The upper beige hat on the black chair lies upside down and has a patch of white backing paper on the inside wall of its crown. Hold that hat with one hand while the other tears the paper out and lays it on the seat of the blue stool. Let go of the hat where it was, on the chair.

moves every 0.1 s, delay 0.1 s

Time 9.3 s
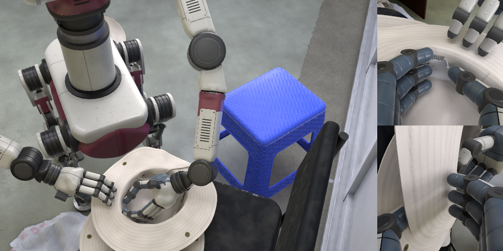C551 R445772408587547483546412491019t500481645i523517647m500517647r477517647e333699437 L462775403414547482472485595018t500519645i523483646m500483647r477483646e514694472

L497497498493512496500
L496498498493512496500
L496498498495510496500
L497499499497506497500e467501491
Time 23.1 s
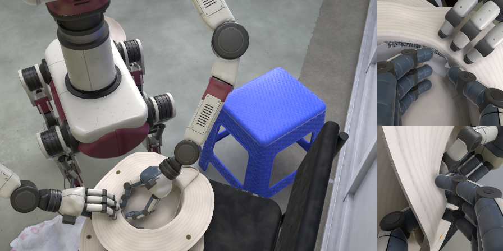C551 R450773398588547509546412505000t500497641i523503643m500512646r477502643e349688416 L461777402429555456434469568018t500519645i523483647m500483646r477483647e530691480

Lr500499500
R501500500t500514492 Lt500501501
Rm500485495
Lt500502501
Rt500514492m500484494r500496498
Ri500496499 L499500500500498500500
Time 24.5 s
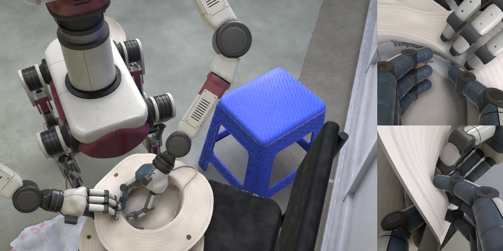C551 R451773398588547509547412505000t500498641i523501643m500512648r477501643e350688416 L461777401440557443422477558019t500519645i523483647m500483646r477483647e531694484

Ri500497498 L499502498498497497500r500499500
hold
hold
Ri500497499
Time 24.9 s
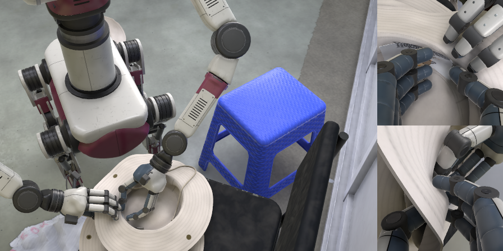C551 R451773398588547509547412505000t500498641i523501643m500513648r477501643e350688416 L461778401444557440420480556020t500520645i523483647m500483646r477483646e531695486

Lt500500501
hold
L501500500r500498501
L503498502t500499500
Rr500495498 L506495504
L508492505501499501500
L509488504502497502500
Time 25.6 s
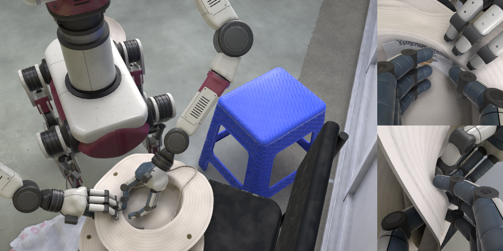C551 R451773398588547509546412505000t500498641i523501643m500513648r477501643e350688416 L462776402444557440420480556019t500520645i523483647m500483646r477482647e533694486

L509483503503496502500
R502500504500502500500 L509480502504495503500r500501500
R504499510500506500500 L509479501505493504500
R506498515500509500500 L508481500507491505500
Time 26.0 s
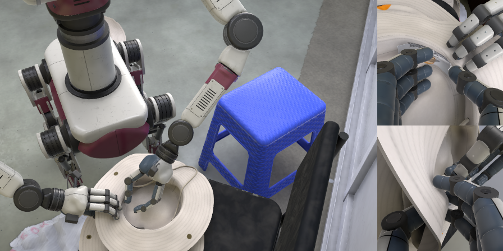C551 R452772399588547507546412504000t500498641i523501643m500513648r477501643e350688416 L466769403446558439417475549019t500520645i523483647m500483646r477482647e539689487

R506498517500509500500 L505485499508489506500
R505498513500507500500t500511494i500499499m500485494r500498499 L504490498509487507500
R502499507500504500500t500497500i500510502m500496497r500509502 L503494498509486508500
Rt500480503i500517503m500509499r500520503 L503496498510486508500
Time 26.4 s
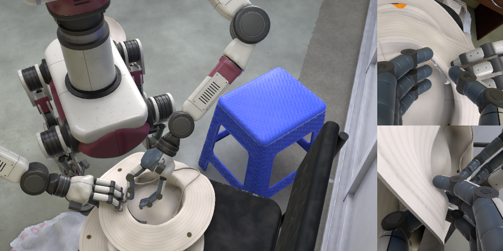C551 R454772405588547497547412499000t500498641i523501643m500513648r477502644e344693422 L469764403451561437413462531019t500520645i523483647m500483646r477482647e543684487

Rt500475504i500522503m500513499 L503497498510486508500
Rt500474503i500521501m500514499r500520501 L503497498510486508500
Rt500484502i500512501m500508500r500511501 L503497498510485508500
Rt500493500i500505500r500506500 L503497498510485508500
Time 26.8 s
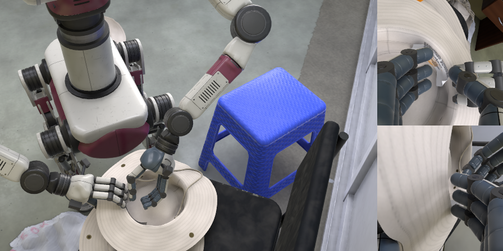C551 R454772405588547497547412498032t500475645i523524646m500525646r477523646e344693423 L470762402457565437414449506019t500520645i523483647m500483646r477482647e543683487

Rt500499500 L502497498510485508500
L503497498510486508500
L502497498510486508500
R497500500 L503497497510486508500
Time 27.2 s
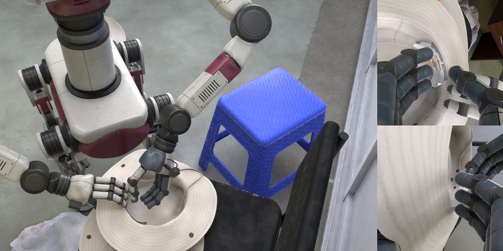C551 R454772405588547497547412498037t500472645i523526646m500526646r477526646e344693423 L472761401462569438422440481019t500520645i523483647m500483646r477482647e543683486

R490501500 L502497498511485508500
R482501500 L503497497511485508500
R477501501 L503498497510486508500
R473502501500499500500 L504499497510486508500
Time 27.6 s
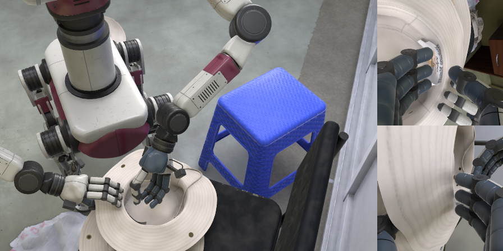C551 R449772405588547497547412498037t500472645i523526646m500526646r477526646e341693424 L473760400467574442437437456019t500520645i523483647m500483646r477482647e543682485

R469502500500498500500 L503500498510485508500
R467503498500497500500 L503501497510485508500e496505500
R467503495500495500500 L503503498510485508500
R474503488500493500500 L504504497510485508500
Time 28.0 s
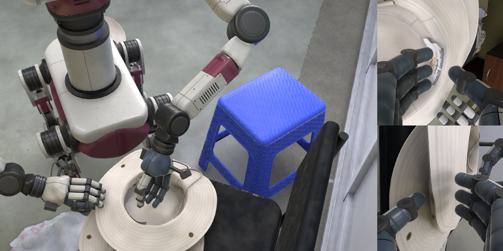C551 R436773405588547500547412500037t500472645i523526646m500526646r477526646e334689425 L474760399469578446456438435019t500520645i523483647m500483646r477482647e542683485

R484503479500492500500 L504504497510486508500
R496503470500490500500 L503504497511486508500
R506503464500489500500 L503504497510486508500
R514503461500490500500 L504504497510485508500
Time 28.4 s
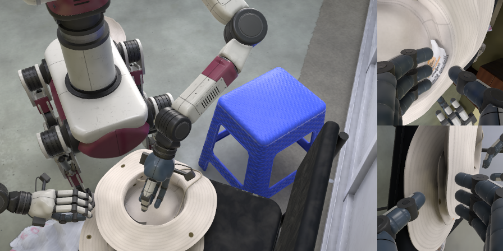C551 R431774395588546511546411506037t500472645i523526646m500526646r477526646e337686420 L476762398471583452478445419019t500520645i523483647m500483646r477482647e540684484

R518503463500491501500 L504504498510485508500
R519502467500492501500 L503503497510486508500
R518502472500493501500 L503504497510486508500
R513501481500496501500 L504504497510486508500
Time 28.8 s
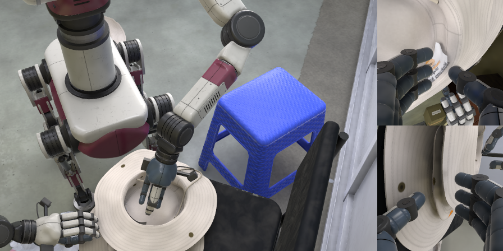C551 R437775381586546522545411512037t500472645i523526646m500526646r477526646e357688414 L477764397470586458502456410019t500520645i523483647m500483646r477482647e538685482

R506501491 L504504498510486508500
L503503498509488507500
L502503498508490505500
L502502498505493504500e496504500
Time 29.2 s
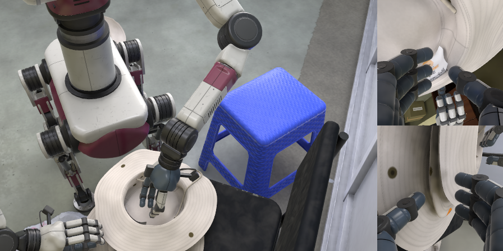C551 R440775377585547525545412513037t500472645i523526646m500526646r477526646e368691414 L478765396468588464524471407019t500520645i523483647m500483646r477482647e536686481

L501501499502496502500
R500500500
hold
hold
R506500501500500498500t500502500i500499500m500499500r500499500 L500502500
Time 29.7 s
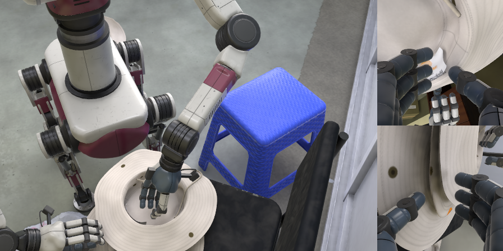C551 R440775377585547524545412513037t500472645i523526646m500526646r477526646e368691414 L479766396468588465529474408019t500520645i523483647m500483646r477482647e535687481

R511500502501501496500t500506499i500498500m500497500r500497500 L500504500500499500500
R516500504501502495500t500501500i500499500m500499500r500499500 L499506500500498500500
R518500505501502495500t500504499i500498500m500498500r500498500 L499506500500498500500
R519500505501502496500t500500501i500501500m500500501r500500501 L499506499500498500500
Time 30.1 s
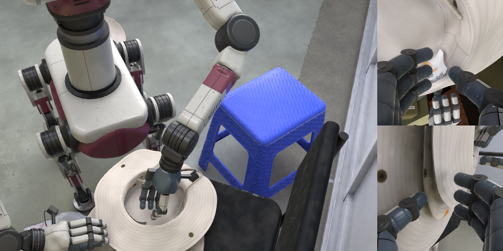C551 R444775378587543523542410511032t500475645i523525646m500525646r477525646e371693415 L479767396468588465531474408019t500520645i523483647m500483646r477482647e534688481

R518499504t500503500i500499500m500498500r500498500 L499506499500498500500
R517498504501501499500i500497500m500497500r500497500 L499505499500498500500
R516498504500500499500t500505500i500496500m500494500r500494500 L500504500
R514498503t500505500i500496500 L500503500500499500500
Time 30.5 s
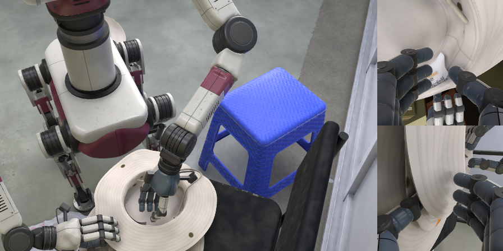C551 R451775380589539522538408509029t500477645i523524646m500523647r477523647e375694416 L478769395469588464533474409019t500520645i523483647m500483646r477482647e533689481

R511498502i500496500m500495500r500495500
Ri500496500
R502500501i500499500
Rt500505499i500499500m500497499r500497499
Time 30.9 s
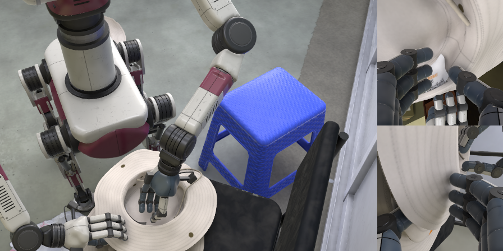C551 R456774381589539522538408510019t500481645i523520646m500518647r477518647e377694416 L478770395470588464534474409019t500520645i523483647m500483646r477482647e532690481

Rt500508497i500497499m500495498r500495498
Rt500509497i500496499
Rt500508497i500496499m500496499r500496499
hold
